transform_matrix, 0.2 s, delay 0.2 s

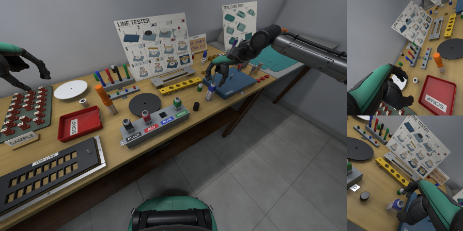R 614 -203 112, -1 0 -100, 84 54 -1, 47, tips 15 16 124, 24 78 125, 7 78 125, -10 40 66, -21 39 59. L 491 419 207, 0 0 -100, -98 19 0, 47, tips 15 -16 125, 24 -78 126, 7 -78 126, -10 -40 66, -22 -39 60. Base. Camera 169 -2 424, 62 -2 -78, -3 -100 1
right matrix: -0.542 0.841 -0.009 0.614 0.841 0.542 -0.001 -0.203 0.004 -0.008 -1.000 0.112; gripper: 0.047; thumb: 0.015 0.016 0.124; index: 0.024 0.078 0.125; middle: 0.007 0.078 0.125; ring: -0.010 0.040 0.066; little: -0.021 0.039 0.059
left matrix: -0.194 -0.981 -0.001 0.491 -0.981 0.194 0.001 0.419 0.000 0.001 -1.000 0.207; gripper: 0.047; thumb: 0.015 -0.016 0.125; index: 0.024 -0.078 0.126; middle: 0.007 -0.078 0.126; ring: -0.010 -0.040 0.066; little: -0.022 -0.039 0.060
base: 0.000 0.000 0.000

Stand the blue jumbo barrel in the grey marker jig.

right matrix: -0.541 0.841 -0.009 0.613 0.841 0.541 -0.001 -0.203 0.004 -0.008 -1.000 0.078; index: 0.024 0.077 0.125; little: -0.021 0.039 0.060
left matrix: -0.194 -0.981 -0.001 0.491 -0.981 0.194 0.001 0.418 -0.001 0.002 -1.000 0.207; little: -0.021 -0.039 0.060
